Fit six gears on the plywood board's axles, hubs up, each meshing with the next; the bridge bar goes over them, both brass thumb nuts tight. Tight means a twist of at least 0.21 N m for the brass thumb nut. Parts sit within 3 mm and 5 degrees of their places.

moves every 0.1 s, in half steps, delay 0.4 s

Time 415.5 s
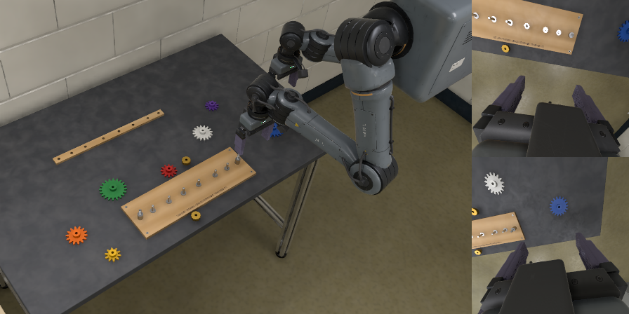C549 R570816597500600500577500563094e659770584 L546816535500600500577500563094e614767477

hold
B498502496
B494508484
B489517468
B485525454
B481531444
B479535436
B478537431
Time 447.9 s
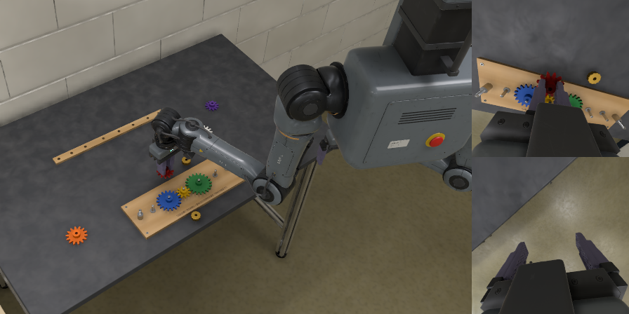C549 R619853558500600500597500523094e698805514 L481858535500600500569500573020e560806492

L486508433498498501500
L490512454
L495514475
L498512494
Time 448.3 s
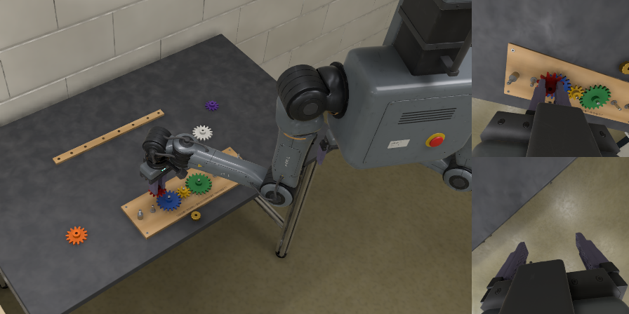C549 R619853558500600500597500523094e698805514 L476858516500600501567499574020e564806492

hold
L500502500
hold
hold
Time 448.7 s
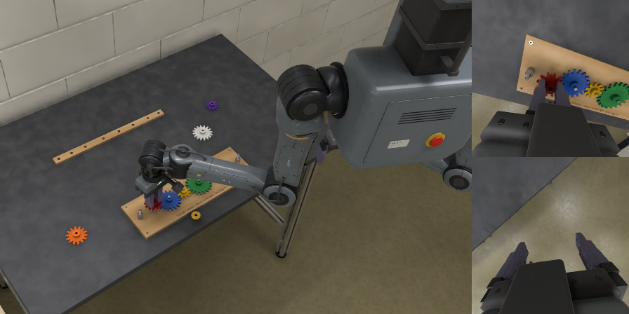C549 R619853558500600500597500523094e698805514 L475861509500600500567500574020e564806491

L500506500
L499514498
L499522498
L500528500
L500530500
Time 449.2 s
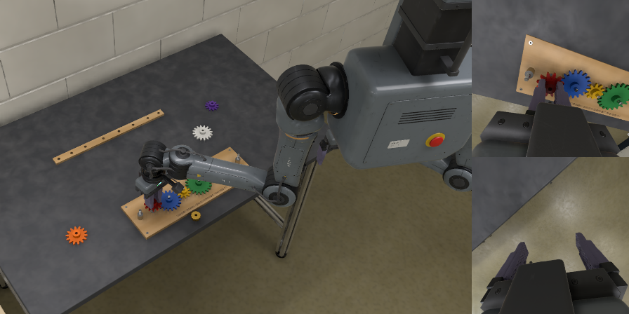C549 R619853558500600500597500523094e698804514 L475862509500600500567500574020e564806491

L500524500
L500512500
hold
hold
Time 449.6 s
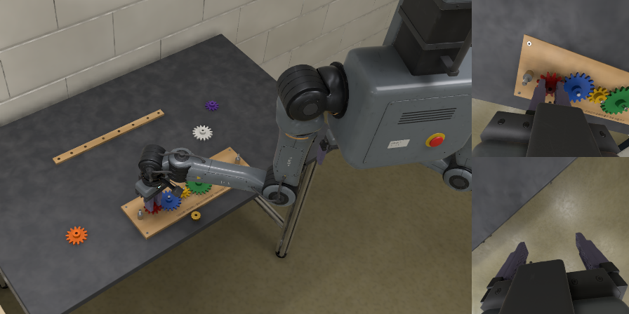C549 R619853558500600500597500523094e698805514 L475867509500600500567500574020e564806492

L500502500500500500515
L500502500500500500513
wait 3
L500500500
hold
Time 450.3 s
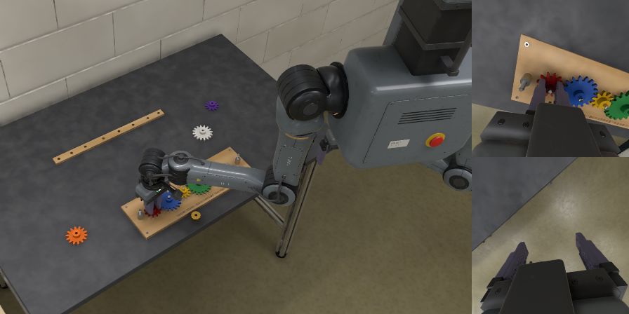C549 R619853558500600500597500523094e698804514 L475869509500600500567500574020e564806492

hold
hold
L500482500500498500500
L497464500
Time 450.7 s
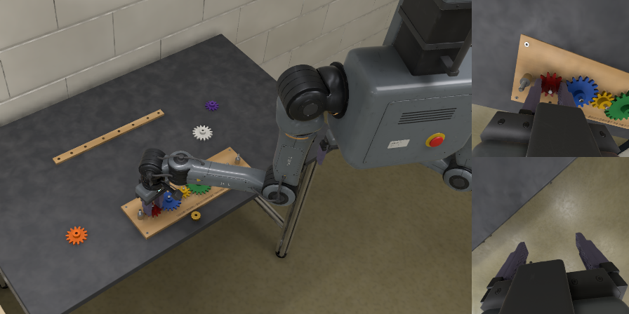C549 R619853558500600500597500523094e698805514 L475869509500600500567500574033e564806492

L491454495500496500500
L478454489
L450470477500496500500
L421490464500494500500
L407498457500494500500
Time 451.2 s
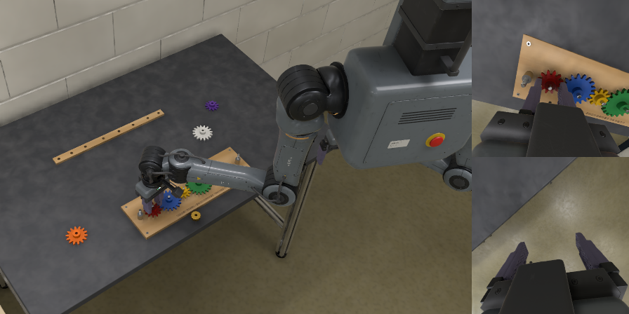C549 R619853558500600500597500523094e698805514 L474864509500600500566500575033e563806492

L407498457500494500500
L410500457500494500500
L410500457500494500500
L410500457500494500500
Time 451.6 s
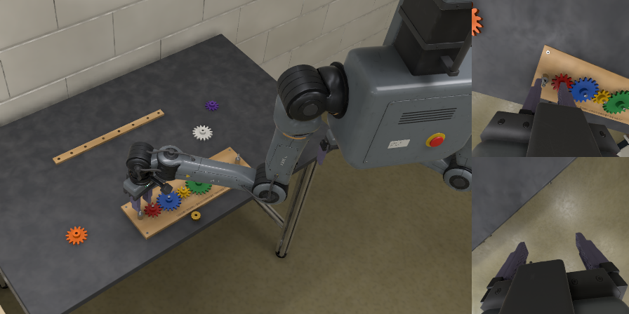C549 R619853558500600500597500523094e698805514 L461859503500600500563500578033e549805493

L409502459498494501500
L414516459498494501500
L421530461498494501500
L447540474500494503500
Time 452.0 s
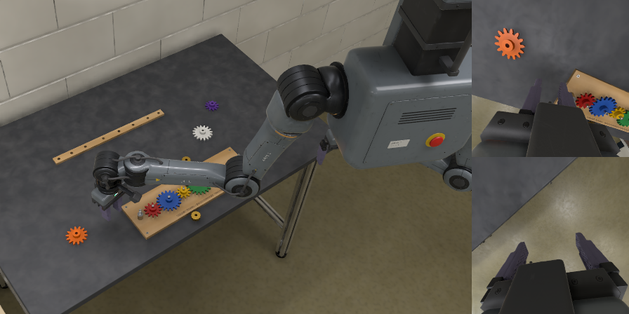C549 R619853558500600500597500523094e698804514 L441859493501600500559499580033e529800493

L474540488
L493528498500498500500
L500510500
hold
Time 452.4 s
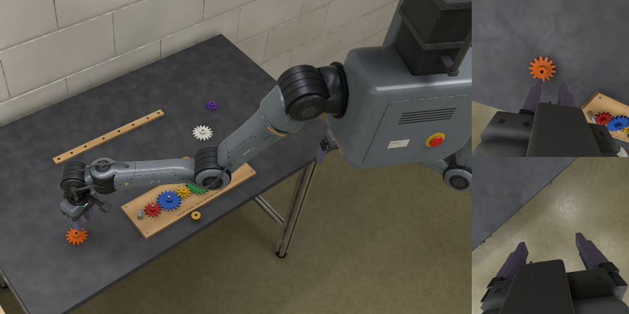C549 R619853558500600500597500523094e698804514 L423864485501600500556500583033e510789490

hold
hold
hold
L500510500
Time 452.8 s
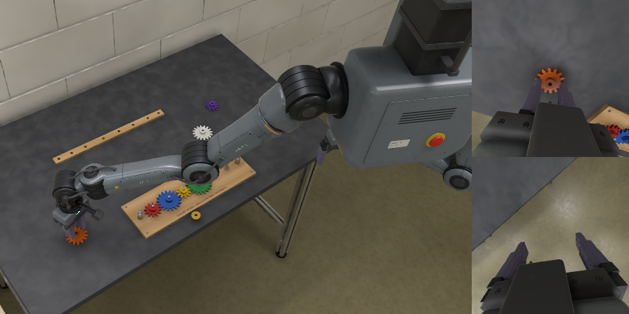C549 R619853558500600500597500523094e698804514 L421868484500600500554500584033e507787490

L500522500
L500522500
L500514500
L500506500
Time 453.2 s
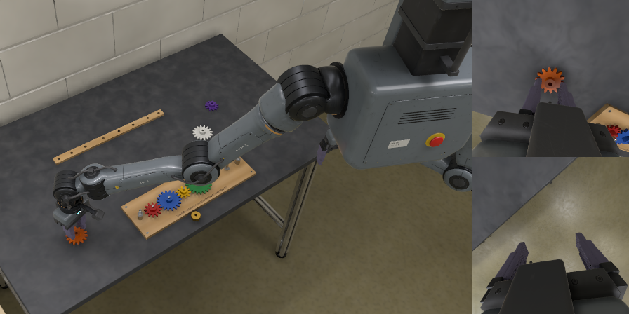C549 R619853558500600500597500523094e698804514 L421869484500600500554500584033e507787490

L500502500
hold
L500500500500500500466
hold
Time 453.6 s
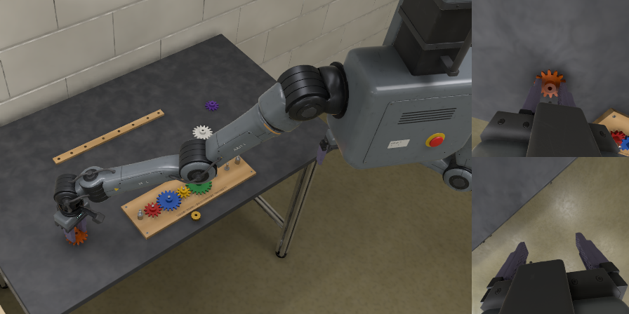C549 R619853558500600500597500523094e698804514 L421873484500600500554500584033e505785490

hold
hold
hold
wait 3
L504474502500502500500
